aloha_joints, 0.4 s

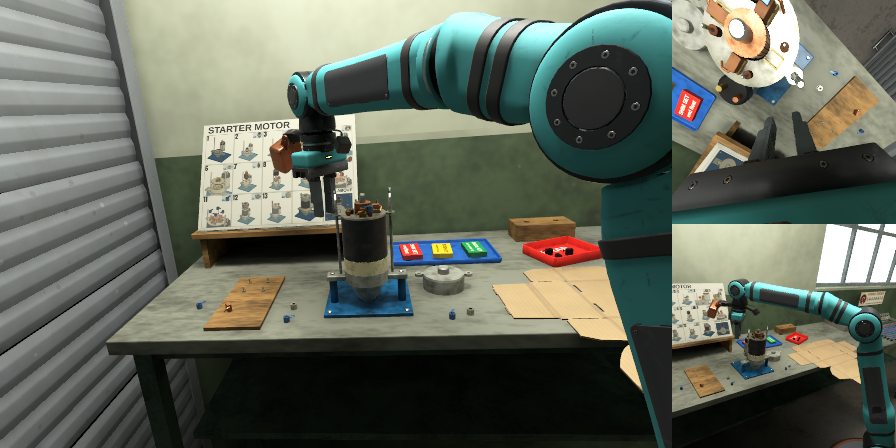R joints -7 15 76 0 89 -18, 809 84 189, 0 -1 -100, -41 91 -1, 24. Camera 61 352 385, 90 -35 -28, -38 -92 -8
[-0.114, 0.267, 1.321, -0.008, 1.550, -0.312, 0.22]

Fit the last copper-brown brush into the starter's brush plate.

[-0.275, 0.317, 1.344, -0.002, 1.481, -0.010, 0.22]
